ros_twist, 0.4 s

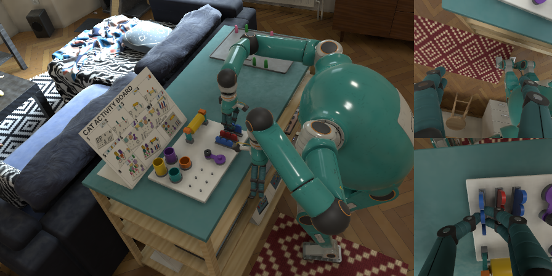R 437 50 871, 1 2 -100, 24 97 2, 2, tips 0 -10 145, 12 9 147, -12 9 146. L 241 378 1007, 0 0 -100, 0 -100 0, 126, tips 0 75 145, 12 -74 147, -12 -74 147. Base. Camera 75 1052 1923, 30 -62 -72, -94 -29 -14

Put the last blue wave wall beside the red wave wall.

right_twist: {linear: {x: 0.001, y: 0.003, z: -0.020}, angular: {x: -0.03, y: -0.05, z: -0.06}}
right_gripper: {position: 0.000}
right_thumb: {thumb_x: 0.000, thumb_y: 0.000, thumb_z: 0.000}
right_index: {index_x: 0.000, index_y: 0.000, index_z: 0.000}
right_middle: {middle_x: 0.000, middle_y: 0.000, middle_z: 0.000}
left_twist: {linear: {x: 0.000, y: 0.000, z: 0.000}, angular: {x: 0.00, y: 0.00, z: 0.00}}
left_gripper: {position: 0.126}
left_thumb: {thumb_x: 0.000, thumb_y: 0.000, thumb_z: 0.000}
left_index: {index_x: 0.000, index_y: 0.000, index_z: 0.000}
left_middle: {middle_x: 0.000, middle_y: 0.000, middle_z: 0.000}
cmd_vel: {linear: {x: 0.000, y: 0.000}, angular: {z: 0.000}}
